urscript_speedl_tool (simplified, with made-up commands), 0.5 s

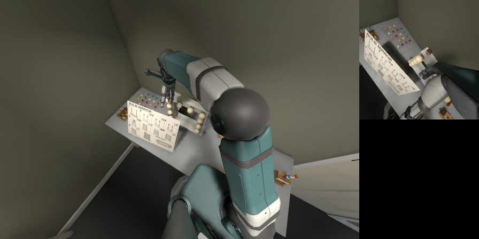R -71 518 401, -19 80 -57, 25 60 76, 96, tips 15 -12 123, 21 106 124, 4 106 125. Base. Head 38 60. Camera 950, 0 87 50, 100 0 0

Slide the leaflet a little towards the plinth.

halt
